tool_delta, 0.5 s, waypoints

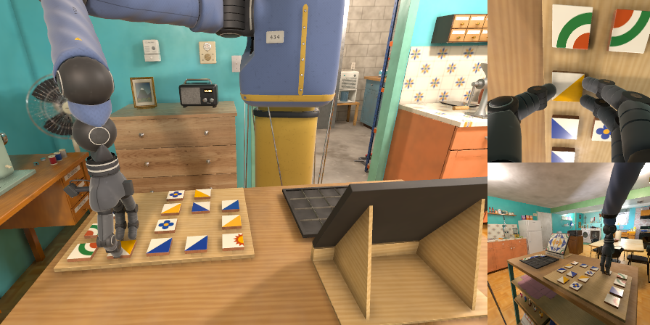R -296 403 498, 0 100 -1, -8 1 100, 38, tips 0 -31 177, 15 29 178, -15 29 178. Camera 1296, -1 39 92, 100 2 0

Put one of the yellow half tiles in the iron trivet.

R500500502500500500476t500510498i500492498m500492498
